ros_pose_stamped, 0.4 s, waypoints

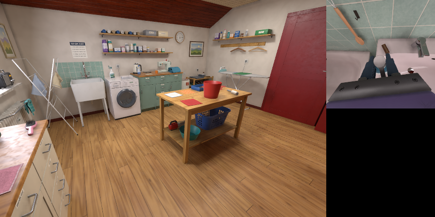R 583 -393 264, 39 -63 -67, -85 -53 1, 30. Base. Camera -1576 -605 553, -91 18 -38, 19 98 -1
pose: {position: {x: 0.5834, y: -0.3934, z: 0.2637}, orientation: {x: 0.801, y: -0.441, z: 0.352, w: 0.201}}
gripper: {position: 0.0301}
base: {forward: 0.0000, left: 0.0000, turn_left: 0.000}

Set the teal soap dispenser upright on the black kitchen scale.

pose: {position: {x: 0.5738, y: -0.3141, z: 0.3264}, orientation: {x: 0.822, y: -0.402, z: 0.361, w: 0.183}}
gripper: {position: 0.0148}
base: {forward: 0.0000, left: 0.0001, turn_left: 0.000}
